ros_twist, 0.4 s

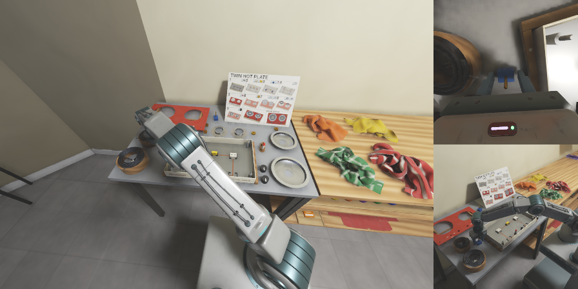R 466 547 24, 9 -1 -100, -11 -99 0, 52. Base. Camera 1 164 633, 65 11 -75, 17 -99 0

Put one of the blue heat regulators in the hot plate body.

twist: {linear: {x: 0.000, y: -0.002, z: -0.003}, angular: {x: 0.00, y: -0.02, z: 0.02}}
gripper: {position: 0.027}
cmd_vel: {linear: {x: 0.000, y: 0.000}, angular: {z: 0.000}}
